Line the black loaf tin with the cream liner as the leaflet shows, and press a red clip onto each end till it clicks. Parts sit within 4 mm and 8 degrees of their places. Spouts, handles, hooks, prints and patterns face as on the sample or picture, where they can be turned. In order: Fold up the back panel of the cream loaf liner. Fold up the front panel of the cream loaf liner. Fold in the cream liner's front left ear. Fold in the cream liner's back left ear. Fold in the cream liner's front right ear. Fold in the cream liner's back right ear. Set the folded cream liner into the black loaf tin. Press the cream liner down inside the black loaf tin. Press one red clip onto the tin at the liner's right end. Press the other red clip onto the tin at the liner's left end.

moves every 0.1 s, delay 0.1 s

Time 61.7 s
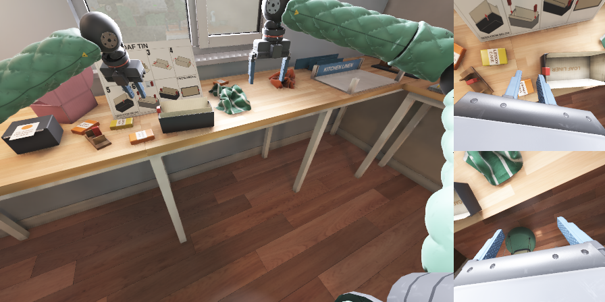C539 R537556420500600500597500525110e641528353 L420566410501593538600500496036e337560305

L471498488500519500500
L471499488500519500500
L471499488500519500500
L471499488500519500500
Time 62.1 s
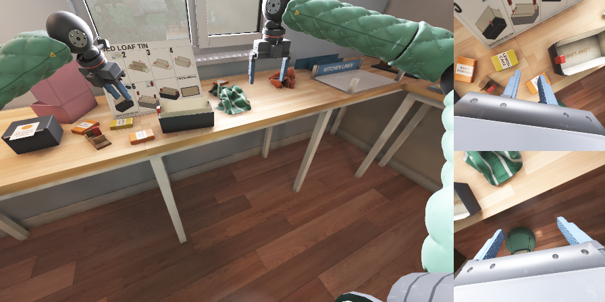C539 R538556421500600500597500525110e641528353 L408566405511593536595501470036e329561294

L471498488500519500500
L471499488500518500500
L471499487500519499500
L471501487500519500500
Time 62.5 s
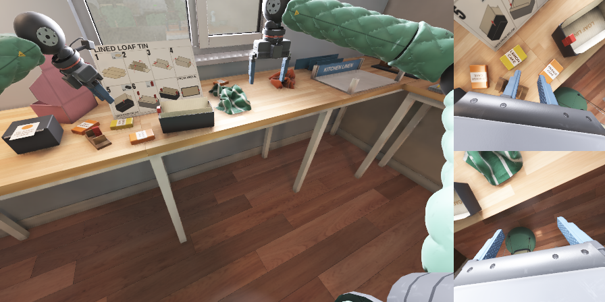C539 R538556421500600500597500525110e641528353 L398565402519593532586501448036e324563285

L472503487500519500500
L475509489500518500500
L477516490500518500500
L484523493500512500500
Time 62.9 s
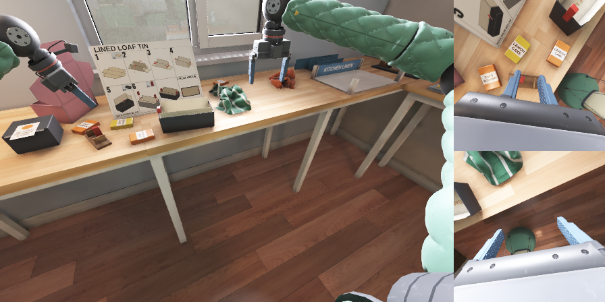C539 R538556421500600500597500525110e641528353 L385567396528593525567500425036e319565277

L490526495500506500500
L495522497
L499513498500501500500
L501506499
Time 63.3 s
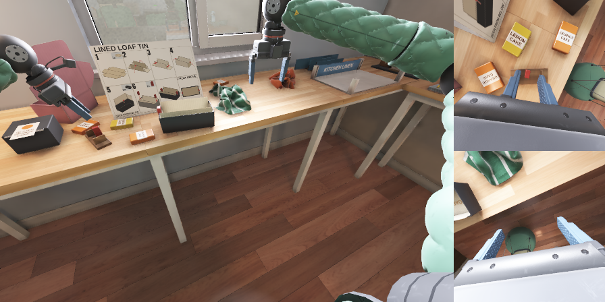C539 R538556421500600500597500525110e641528353 L380577395531593522557500418036e318569272

hold
hold
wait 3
L501499500
L502499500
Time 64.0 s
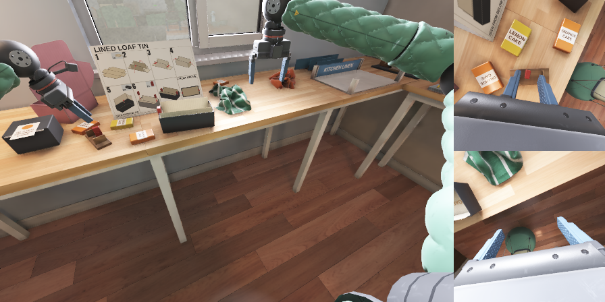C539 R538556421500600500597500525110e641528353 L380579395531593522557500418036e318570272

hold
hold
hold
L500510499500499500500
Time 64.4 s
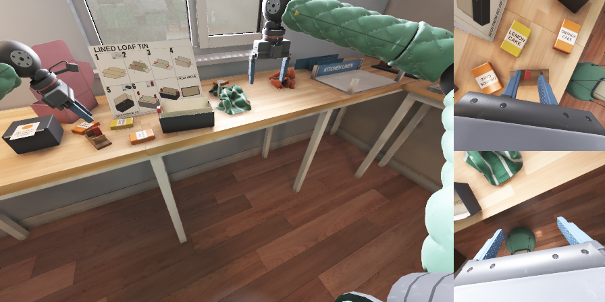C539 R538556421500600500597500525110e641528353 L381579395531593522557500418036e318570272

L500521499500498500500
L500524499
L500518500500499500500e501506501
L500512499
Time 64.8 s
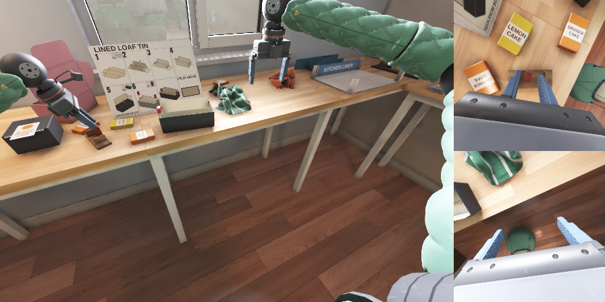C539 R538556421500600500597500525110e641528353 L381587395531593522558500419036e318572271

L500507499
L500502499
hold
hold
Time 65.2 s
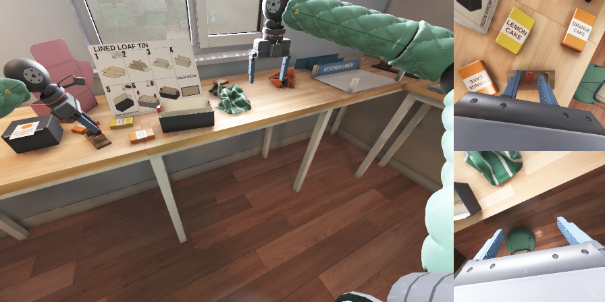C539 R538555421500600500597500525110e641528353 L381590395531593522559500419036e317572270

L500499499500500500464
hold
hold
L501498499
hold
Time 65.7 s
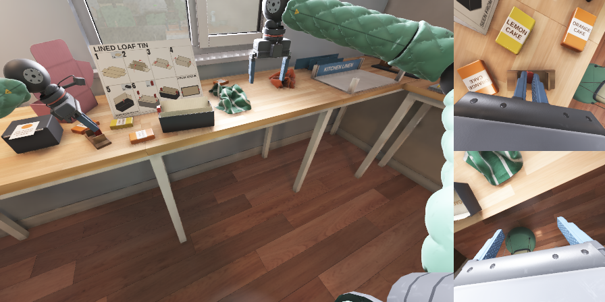C539 R538556421500600500597500525110e641528353 L381590395531593522559500419012e317572270

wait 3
L500489499
L500478499
L501461499
L505450500500499501500
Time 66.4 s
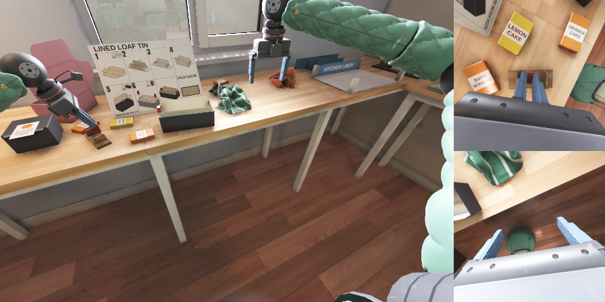C539 R538556421500600500597500525110e641528353 L381585395531593522559500419012e318571271

L515447504500495501500
L527455509500490500500
L539471513500486500500
L549483515500482500500
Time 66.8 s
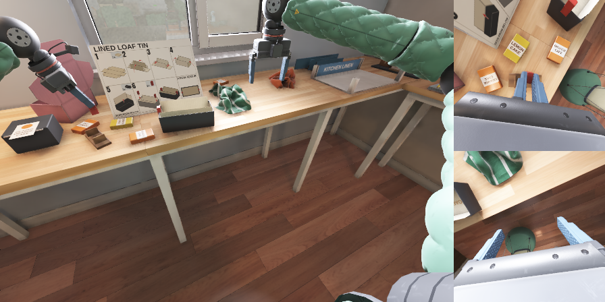C539 R538555421500600500597500525110e641528353 L386568397528593524564500423012e320564278

L553493516500480500500
L552496516501480500500
L552498517501480500500
L552498516501480500500
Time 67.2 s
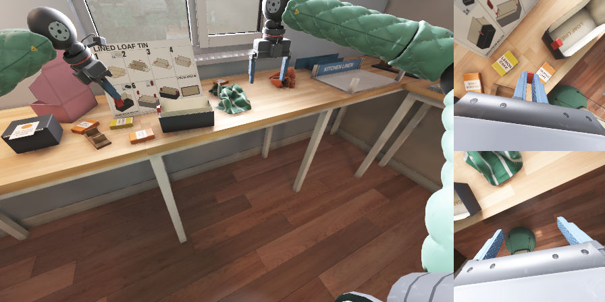C539 R538556421500600500597500525110e641528353 L409563404520593531584500446012e328561292

L551498515500481500500e531493541
Re495500504 L553498516500480500500
L550498516500480500500
L551498515501480499500
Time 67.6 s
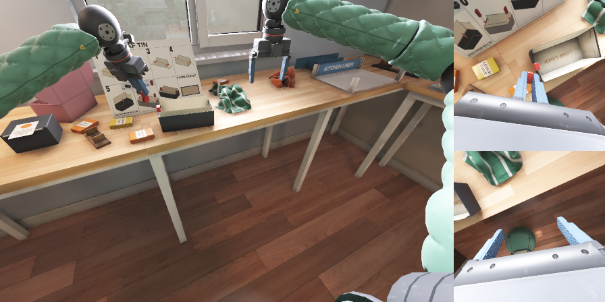C539 R538556421500600500597500525110e641528353 L430563411510593535596501471012e339558307

L550498515501480499500
L551497515500480500500
L552498515500480500500
L550498515500481500500
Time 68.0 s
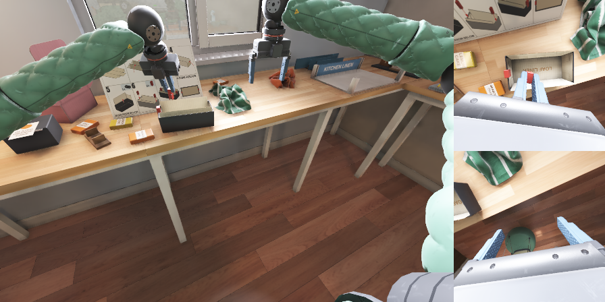C539 R537556420500600500597500525110e641528353 L451563418500593537600500499012e355554323

L551498514501482500500
Re495501504 L551498514501484500500e551484530
L549502513500489500500e545479524
L545505513
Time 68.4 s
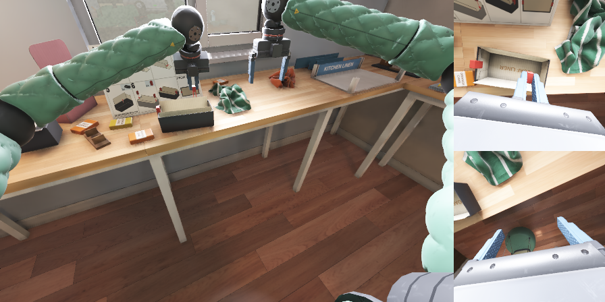C539 R537556420500600500597500525110e640527352 L470563423492593536598500521012e374549336

L531514509
L519522505
L506520501
L501512499
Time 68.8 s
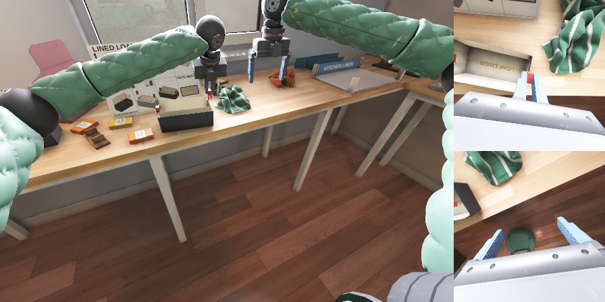C539 R537555420500600500597500525110e640527352 L484570428490593535597501526012e386547341

L499504498
hold
hold
hold
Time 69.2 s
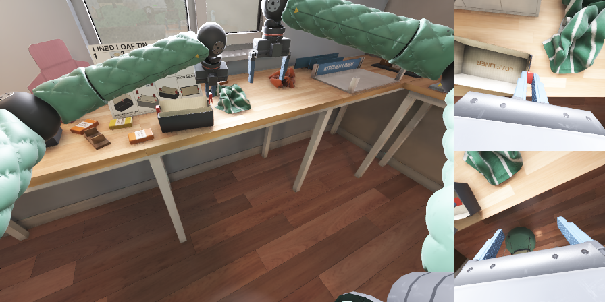C539 R537555420500600500597500525110e640527352 L484572428490593536597500526012e386549342

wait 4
L499498498
hold
hold
hold
L499501498
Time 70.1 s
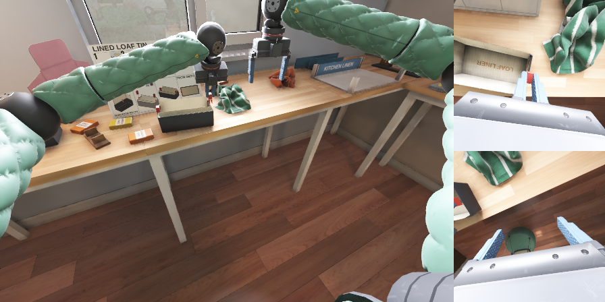C539 R537555420500600500597500525110e640527352 L484572428490593536597500526012e386549341

L499503499
L498505499
L499506499
L499509498
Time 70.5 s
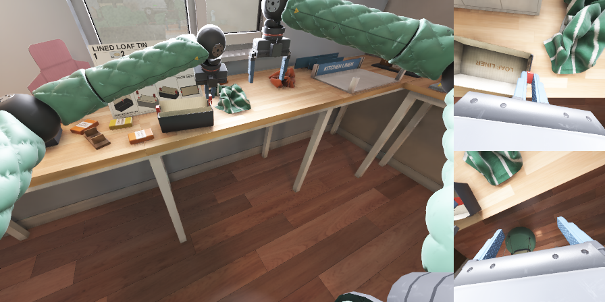C539 R537555420500600500597500525110e640527352 L484574428490593536597500526012e385550341

L500509498
L499505499
L499501499
hold
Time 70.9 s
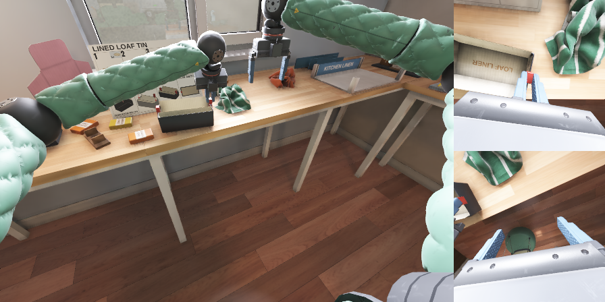C539 R537555420500600500597500525110e640527352 L484578428490593536597500526012e385552341

hold
L499501499
L499505499
L499508499
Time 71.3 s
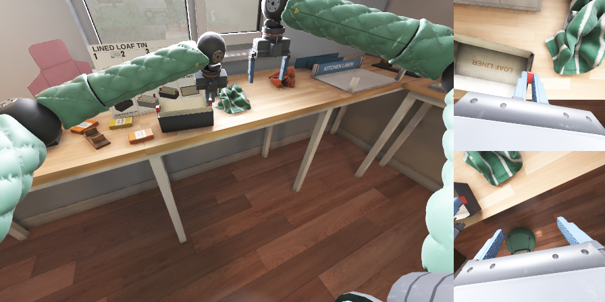C539 R537555420500600500597500525110e640527352 L484579428490593536597500526012e385552341

L499509498
L499510498
L499514499
L499518499
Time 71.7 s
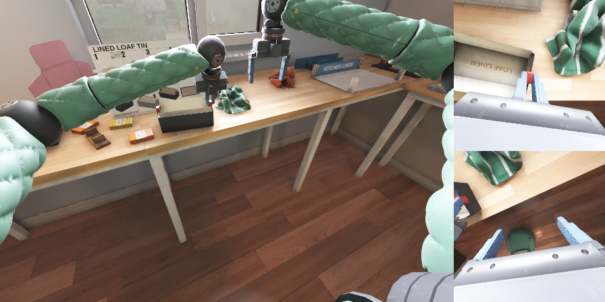C539 R537555420500600500597500525110e640527353 L484580428490592537597500526012e384553342

R499499500 L499521499
L499522499
hold
hold
L498514499
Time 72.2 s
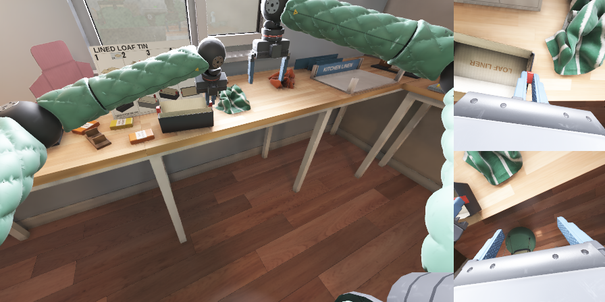C539 R537556421500600500597500525110e640528354 L484580429490592538597500526012e384554342

L498507499
L499499499
L499493499
L499492498
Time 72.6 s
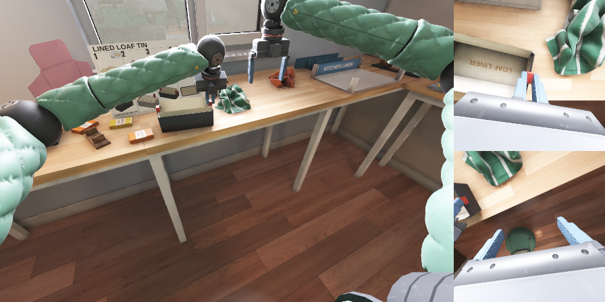C539 R537556421500600500597500525110e640527353 L484580428491593536597500526012e384553341

L499492497
hold
hold
hold
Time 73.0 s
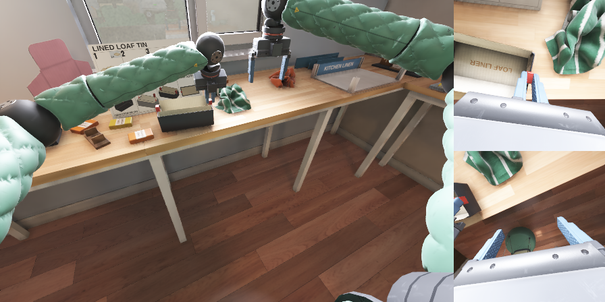C539 R537555420500600500597500525110e640527352 L484579427492593536597499526012e384553341

hold
L499501499
L499503498500500502519
L499503498
hold
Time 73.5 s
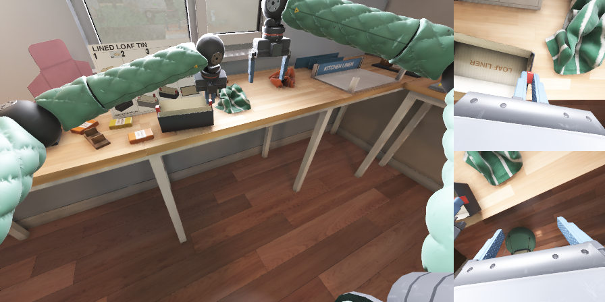C539 R537555420500600500597500525110e640527352 L484580427491593536597499526012e384553341

hold
L499496499
L499480498
L499462495
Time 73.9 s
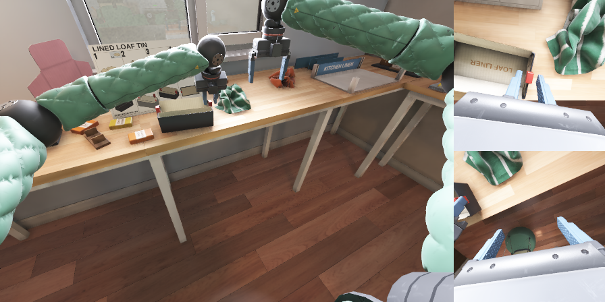C539 R537555420500600500597500525110e640527352 L484580428490593536597500526031e384553341

L500452490
L500452484
L499458479e499476498
L498465477e494467494
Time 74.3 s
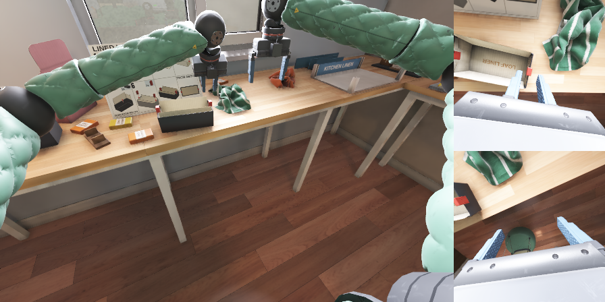C539 R537555420500600500597500525110e640527352 L484564424490593536597501526031e385544341

L498475480e494473494
L499485486
L500494492
L500497497
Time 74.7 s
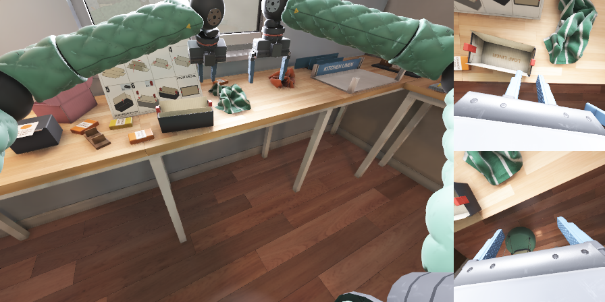C539 R537555420500600500597500525110e640527353 L483553417490593536597500526031e382533339

hold
hold
hold
hold
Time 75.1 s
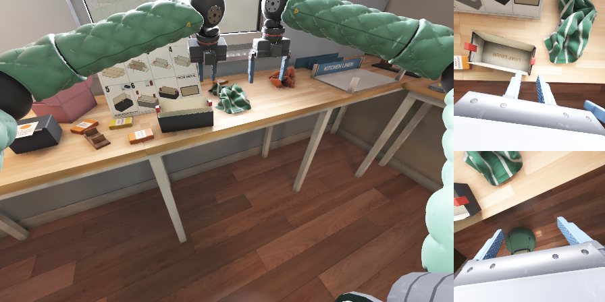C539 R537556420500600500597500525110e640527352 L483553416490593536597501526031e382533338

hold
hold
hold
hold
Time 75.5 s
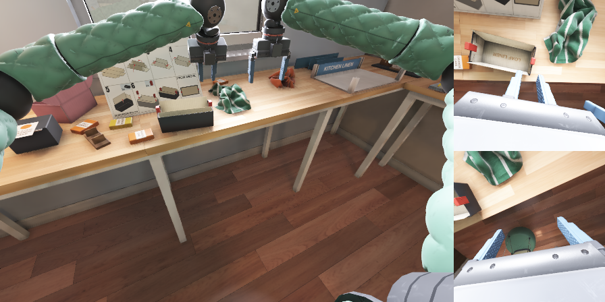C539 R537555420500600500597500525110e640527353 L483553416490593536597501526031e382533338

hold
hold
hold
hold
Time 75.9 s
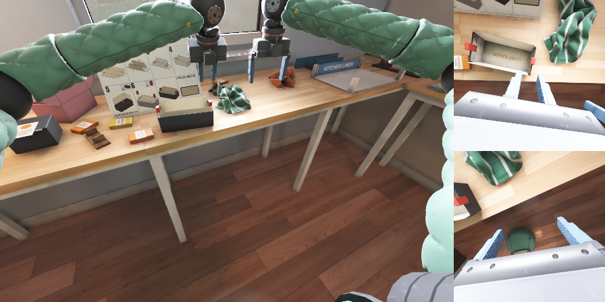C539 R537555420500600500597500525110e640527352 L483553416490593536597501526031e382533338

done
